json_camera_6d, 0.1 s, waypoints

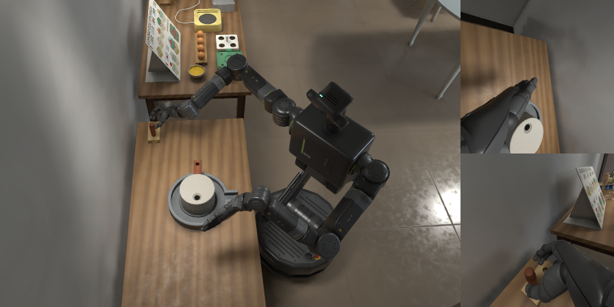R -364 -154 1849, -65 64 41, -40 -75 53, 47, tips 15 15 125, 24 78 126, 6 77 126, -10 40 66, -21 40 59. L -91 187 1434, -81 -35 48, 26 -94 -24, 29, tips 55 -104 74, 27 -143 97, 4 -153 102, -18 -145 98, -40 -122 86. Base. Camera 1549, 2 -58 -81
{"right": {"position": [-0.364, -0.154, 1.849], "rotation": [-0.643, -0.182, -0.744, -0.401, -0.748, 0.530], "gripper": 0.047, "thumb": [0.015, 0.015, 0.125], "index": [0.024, 0.078, 0.126], "middle": [0.006, 0.077, 0.126], "ring": [-0.010, 0.040, 0.066], "little": [-0.021, 0.040, 0.059]}, "left": {"position": [-0.091, 0.187, 1.434], "rotation": [-0.530, 0.073, -0.845, 0.257, -0.935, -0.243], "gripper": 0.029, "thumb": [0.055, -0.104, 0.074], "index": [0.027, -0.143, 0.097], "middle": [0.004, -0.153, 0.102], "ring": [-0.018, -0.145, 0.098], "little": [-0.040, -0.122, 0.086]}, "base": [0.000, 0.000, 0.000]}

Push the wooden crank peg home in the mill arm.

{"right": {"position": [-0.378, -0.135, 1.867], "rotation": [-0.638, -0.178, -0.749, -0.409, -0.746, 0.525], "gripper": 0.036, "thumb": [0.015, 0.020, 0.125], "index": [0.024, 0.070, 0.126], "middle": [0.006, 0.070, 0.126], "ring": [-0.010, 0.040, 0.065], "little": [-0.021, 0.040, 0.059]}, "left": {"position": [-0.091, 0.187, 1.434], "rotation": [-0.538, 0.069, -0.840, 0.254, -0.937, -0.240], "gripper": 0.028, "thumb": [0.055, -0.103, 0.075], "index": [0.027, -0.143, 0.097], "middle": [0.004, -0.153, 0.103], "ring": [-0.018, -0.144, 0.098], "little": [-0.039, -0.123, 0.085]}, "base": [0.000, 0.000, 0.000]}
